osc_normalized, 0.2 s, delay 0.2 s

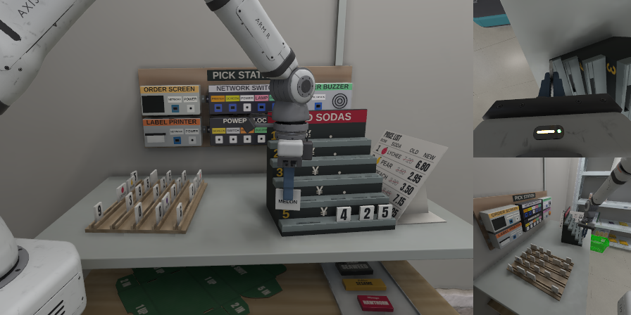R 417 -417 99, -1 1 -100, 100 -1 -1, 4. Camera -226 -404 337, 96 15 -24, 15 -99 -1

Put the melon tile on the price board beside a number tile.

[0.031, -0.062, -0.040, -0.004, 0.016, 0.129, 1.00]
